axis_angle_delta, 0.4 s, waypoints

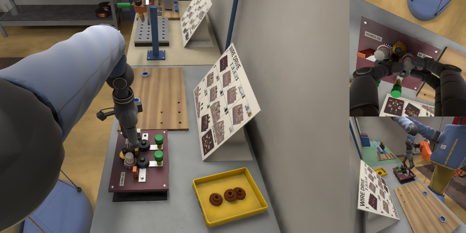R 598 -192 104, -1 0 -100, -6 100 0, 13, tips 0 -19 158, 15 16 159, -15 16 160. Base. Camera 590 -725 730, 21 67 -71, 96 -29 1

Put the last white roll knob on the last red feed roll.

position: 0.0 0.1 -0.1; rotation: 0.00 0.00 -1.00 43.6; gripper: 0.0; thumb: 0.0 0.9 -0.4; index: 0.0 -0.9 -0.5; middle: 0.0 -0.9 -0.5
